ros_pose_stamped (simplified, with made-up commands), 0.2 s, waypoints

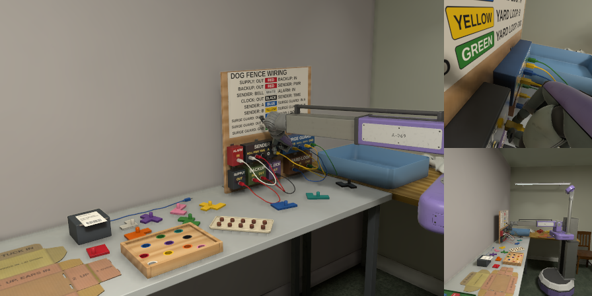R 882 -267 170, 47 -14 -87, -33 -94 -3, 0, tips 15 39 121, 16 60 122, 7 32 71, -8 29 65, -17 31 57. Base. Camera -119 1323 626, 63 -75 -22, -77 -64 -3
pose: {position: {x: 0.8822, y: -0.2674, z: 0.1700}, orientation: {x: 0.953, y: -0.168, z: 0.252, w: 0.027}}
gripper: {position: 0.0000}
thumb: {thumb_x: 0.0151, thumb_y: 0.0392, thumb_z: 0.1215}
index: {index_x: 0.0160, index_y: 0.0603, index_z: 0.1219}
middle: {middle_x: 0.0069, middle_y: 0.0323, middle_z: 0.0706}
ring: {ring_x: -0.0078, ring_y: 0.0290, ring_z: 0.0646}
little: {little_x: -0.0170, little_y: 0.0307, little_z: 0.0571}
base: {forward: 0.0000, left: 0.0000, turn_left: 0.000}

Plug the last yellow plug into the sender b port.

pose: {position: {x: 0.8920, y: -0.2658, z: 0.1687}, orientation: {x: 0.949, y: -0.181, z: 0.256, w: 0.029}}
thumb: {thumb_x: 0.0206, thumb_y: 0.0702, thumb_z: 0.1045}
index: {index_x: 0.0223, index_y: 0.0285, index_z: 0.1079}
middle: {middle_x: 0.0069, middle_y: 0.0322, middle_z: 0.0712}
ring: {ring_x: -0.0087, ring_y: 0.0296, ring_z: 0.0639}
little: {little_x: -0.0166, little_y: 0.0309, little_z: 0.0577}
